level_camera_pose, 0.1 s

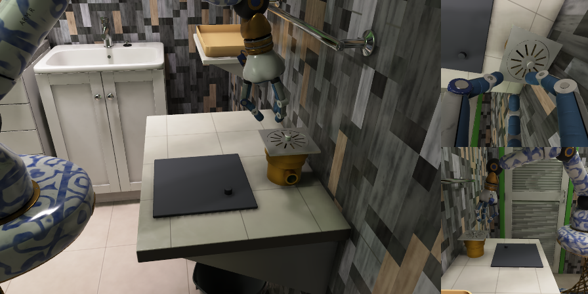R 121 337 738, 24 97 0, 97 -24 -6, 38, tips 0 -27 146, 23 13 146, -23 13 146. Base. Camera 528, 0 50 86, 100 -1 0
R530584434524597500597476494038t500500500i500500500m500500500 B500500500

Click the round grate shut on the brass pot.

R526580433524597499597476494071t500481500i517510500m483510500
